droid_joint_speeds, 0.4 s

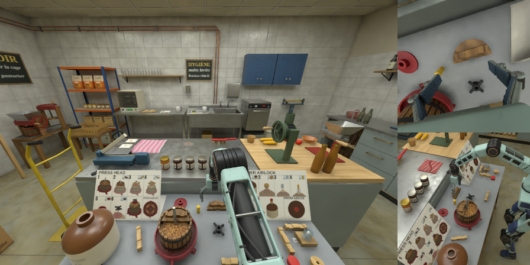R joints -9 58 -8 72 9 51 -1, 638 42 100, -1 0 -100, -1 -100 0, 128. Torso joints 403. Base. Camera 13 135 817, 93 0 -37, 0 -100 0

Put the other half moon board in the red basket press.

[0.13, 0.22, 0.01, -0.26, 0.00, 0.03, -0.10, 0.07, 0.000, 0.000, 0.000, 0.000]
